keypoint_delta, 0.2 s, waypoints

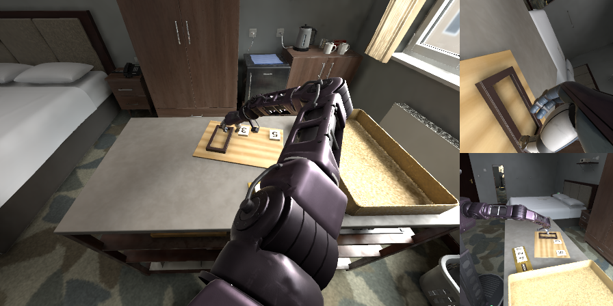R 5 478 609, -4 93 37, -99 -8 9, 34, tips 13 16 105, 20 63 105, 5 63 105, -8 34 55, -17 33 50. Base. Head -61 46. Camera 1380, 0 72 70, 100 0 0

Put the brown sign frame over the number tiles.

R489501515504501497497495510t500500500i500500500m500501500r500500500l500500500 B500500500
